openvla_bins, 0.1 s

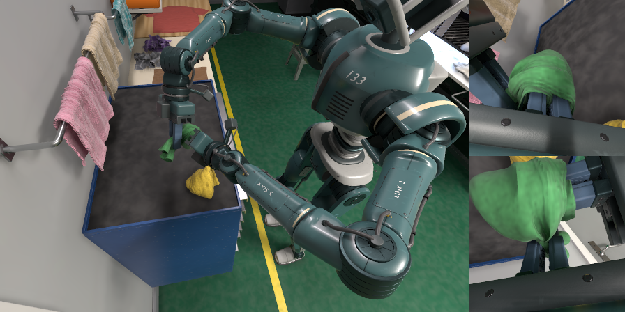R -160 -34 641, -12 90 42, 62 40 -68, 7. L -129 -57 676, -63 -40 67, 50 44 74, 4. Base. Camera 1639, 4 -62 -79

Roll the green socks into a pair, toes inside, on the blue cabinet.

128 128 128 133 125 131 15 128 128 127 130 123 135 9 128 128 128
